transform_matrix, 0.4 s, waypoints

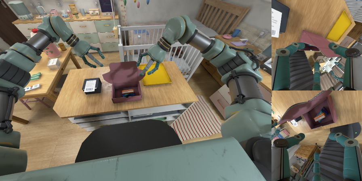R 491 -110 279, -2 54 -84, -84 -46 -27, 76, tips 0 -46 147, 39 23 146, -40 23 147. L 621 149 263, -2 -54 -84, 84 -47 28, 75, tips 0 46 147, 40 -23 147, -40 -23 147. Base. Camera 100 -11 623, 59 -9 -80, -14 -99 0
right matrix: 0.537 -0.843 -0.025 0.491 -0.701 -0.463 0.543 -0.110 -0.470 -0.275 -0.839 0.279; gripper: 0.076; thumb: 0.000 -0.046 0.147; index: 0.039 0.023 0.146; middle: -0.040 0.023 0.147
left matrix: 0.541 0.841 -0.021 0.621 0.703 -0.466 -0.537 0.149 -0.461 0.275 -0.844 0.263; gripper: 0.075; thumb: 0.000 0.046 0.147; index: 0.040 -0.023 0.147; middle: -0.040 -0.023 0.147
base: 0.000 0.000 0.000

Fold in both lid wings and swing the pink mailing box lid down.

right matrix: 0.538 -0.843 -0.022 0.594 -0.702 -0.462 0.541 -0.147 -0.466 -0.276 -0.841 0.271; thumb: 0.000 -0.046 0.146
left matrix: 0.541 0.841 -0.020 0.621 0.703 -0.465 -0.538 0.136 -0.461 0.277 -0.843 0.243; gripper: 0.076; thumb: 0.000 0.045 0.147
